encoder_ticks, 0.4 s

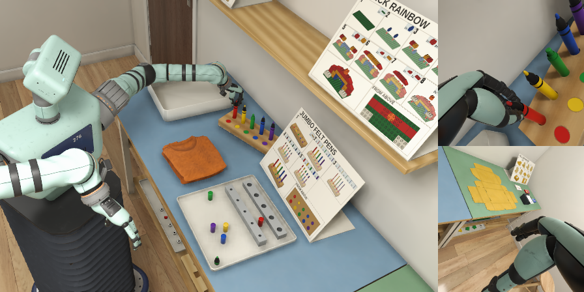R joints 138 70 -104 114 -110 81 -131, 477 -147 1187, 0 0 -100, 100 0 0, 81, tips 13 -10 103, 18 89 104, 3 90 105. L joints -34 63 45 79 74 -66 46, 199 786 900, 1 1 -100, -48 -88 -1, 5, tips 12 -32 105, 19 -54 106, 3 -45 104. Torso joints 245. Base. Camera 1005 -553 2064, -41 62 -67, 81 58 5
3623,2850,867,3349,800,2966,553,81,13,-10,103,18,89,104,3,90,105,1659,2764,2565,2952,2894,1293,2573,5,12,-32,105,19,-54,106,3,-45,104,245,0,0,2048

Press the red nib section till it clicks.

3625,2853,867,3351,800,2967,551,81,13,-10,103,18,89,104,3,90,105,1647,2766,2576,2961,2904,1282,2579,0,12,-38,103,18,-47,105,3,-45,105,245,0,0,2048
